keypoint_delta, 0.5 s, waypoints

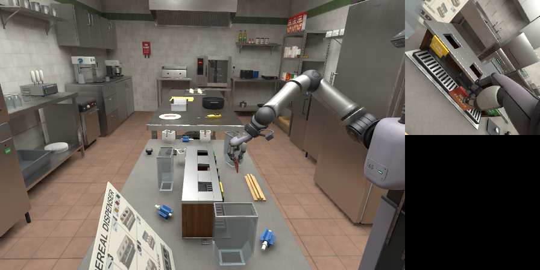R 145 383 811, 0 100 0, -100 0 -4, 0, tips 13 34 105, 20 47 105, 6 46 106, -9 36 47. Base. Camera 563, 1 33 94, 100 -2 0

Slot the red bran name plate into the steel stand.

R428454491494501500503501500t501513495i499494498m499493497r500500500 B500500500
